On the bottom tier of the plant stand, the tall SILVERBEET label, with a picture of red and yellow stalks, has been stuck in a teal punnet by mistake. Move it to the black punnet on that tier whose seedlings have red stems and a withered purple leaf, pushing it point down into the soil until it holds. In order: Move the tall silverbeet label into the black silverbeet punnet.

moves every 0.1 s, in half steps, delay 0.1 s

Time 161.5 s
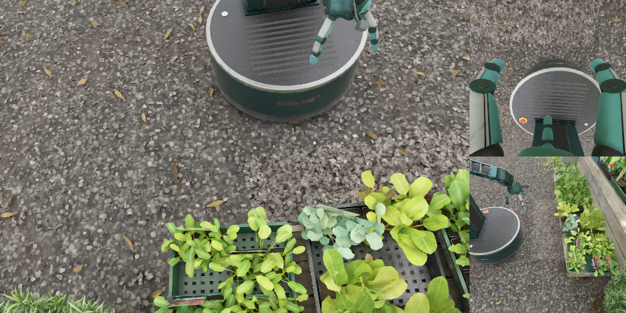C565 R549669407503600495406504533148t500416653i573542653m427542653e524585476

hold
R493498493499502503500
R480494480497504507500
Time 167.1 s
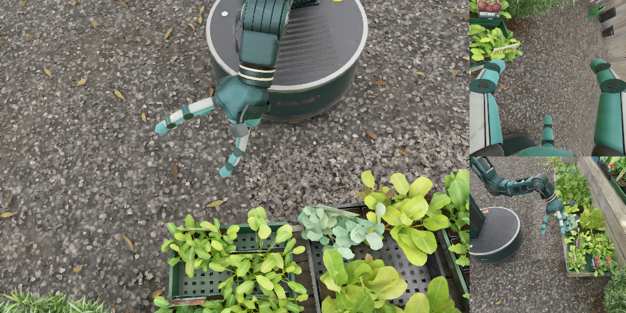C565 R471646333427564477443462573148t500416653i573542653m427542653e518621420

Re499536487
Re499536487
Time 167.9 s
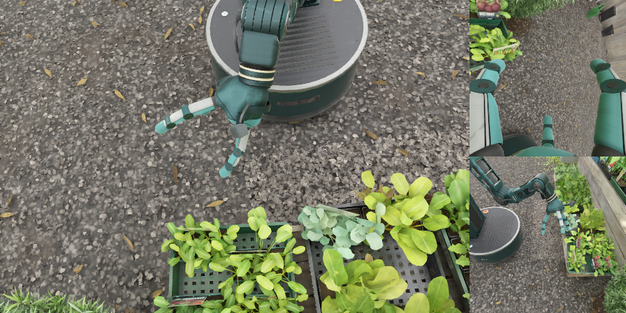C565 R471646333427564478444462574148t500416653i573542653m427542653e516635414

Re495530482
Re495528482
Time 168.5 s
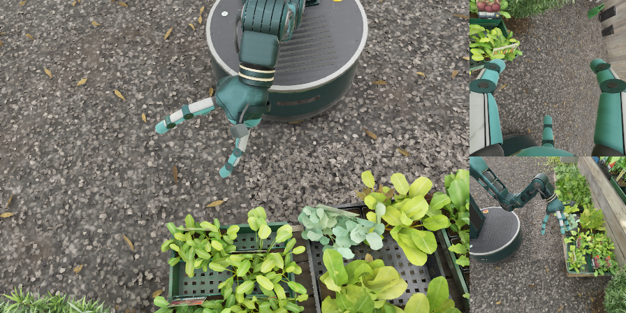C565 R471646332427564478444462574148t500416653i573542653m427542653e515645407

Re496524479
Re496524479
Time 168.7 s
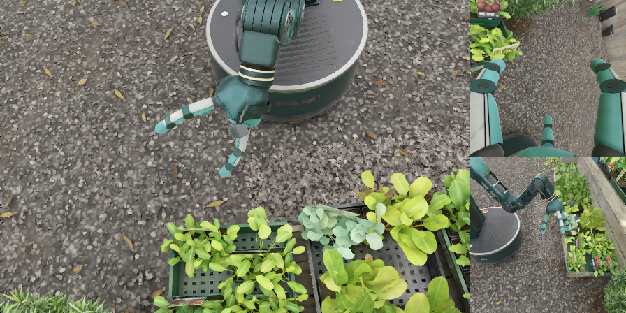C565 R471646332427564478444462574148t500416653i573542653m427542653e514647405

Re495524477
Re496520479
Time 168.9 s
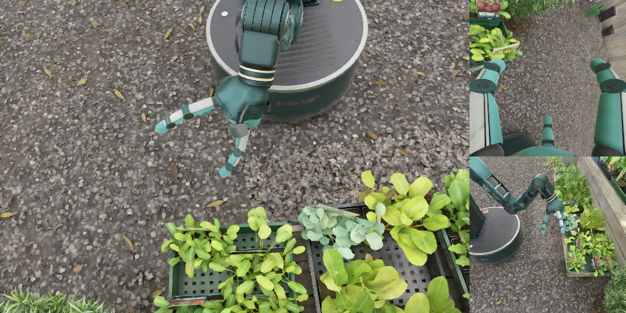C565 R471646333427564478444462574148t500416653i573542653m427542653e514650403

R500500500e496516483
Re496514486
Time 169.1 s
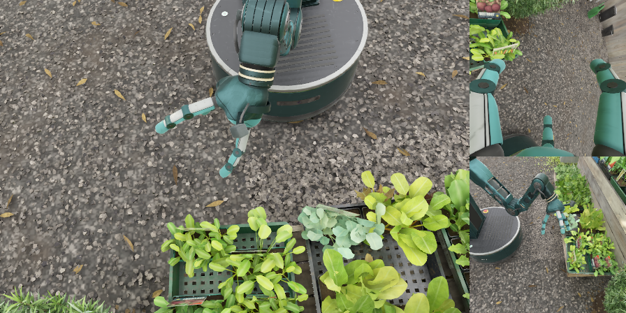C565 R471646333427564478444462574148t500416653i573542653m427542653e513652401

R500502500e497514488
Re497512488
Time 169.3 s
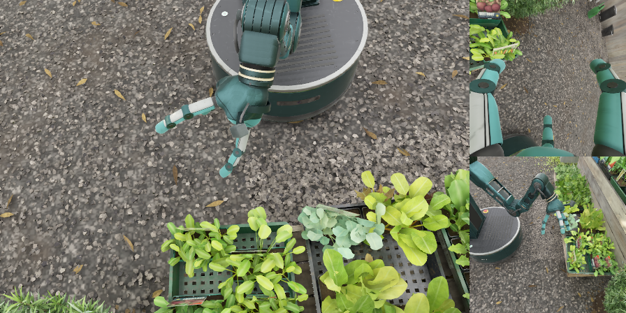C565 R471646333427564478444462574148t500416653i573542653m427542653e513653399

Re498510489
Re498508489
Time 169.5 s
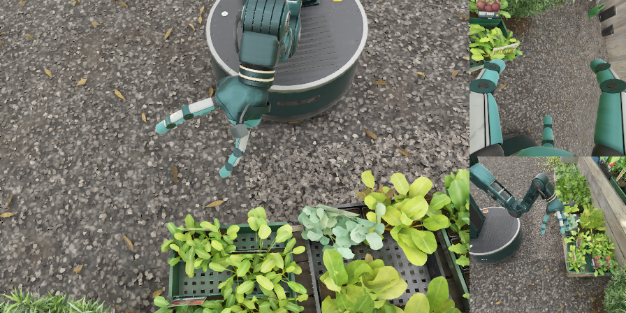C565 R471646332427564478444462574148t500416653i573542653m427542653e513654398

hold
Re498506494
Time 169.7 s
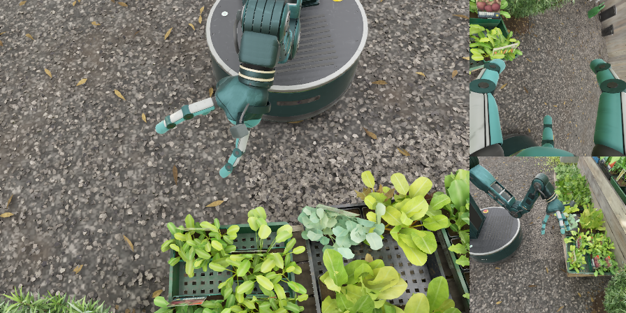C565 R471646333427564478444462573148t500416653i573542653m427542653e513655397

hold
R500502500e500506496
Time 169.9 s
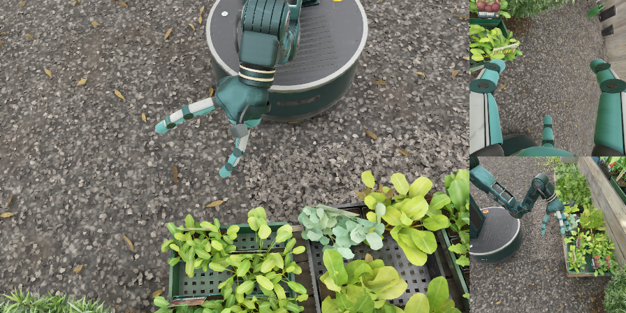C565 R471646333427564478444462574148t500416653i573542653m427542653e512655396

Re500504496
hold
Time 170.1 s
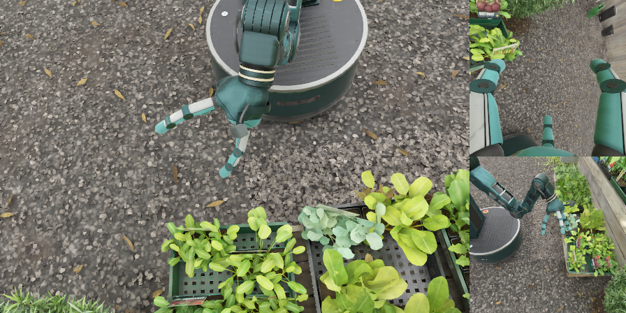C565 R471646333427564478444462574148t500416653i573542653m427542653e512656396

hold
hold
R500506500
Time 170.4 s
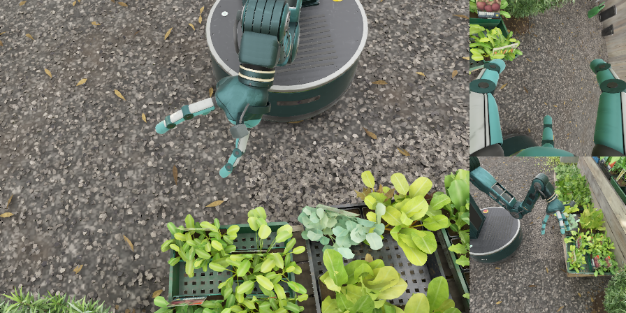C565 R471646333427564478444462574148t500416653i573542653m427542653e512656396

R500516500e501516502
R500532500e500532500
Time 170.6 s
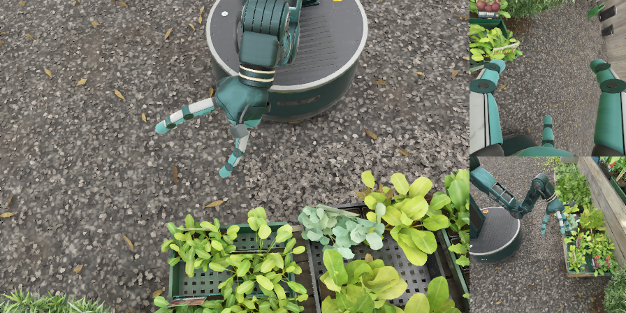C565 R471647332427564478444462574148t500416653i573542653m427542653e512657396

R500544500e501544502
R500554500e502548506
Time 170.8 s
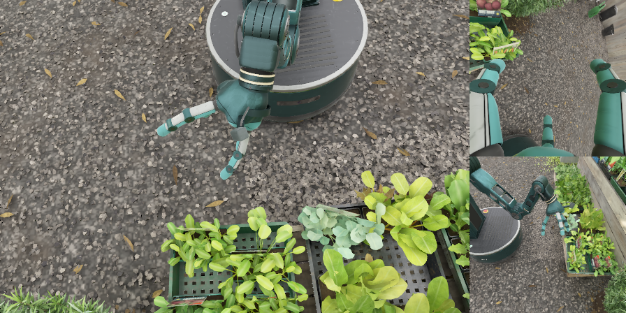C565 R471651332427564478444462574148t500416653i573542653m427542653e512662396

R500548500e500546504
R500542500e501542502
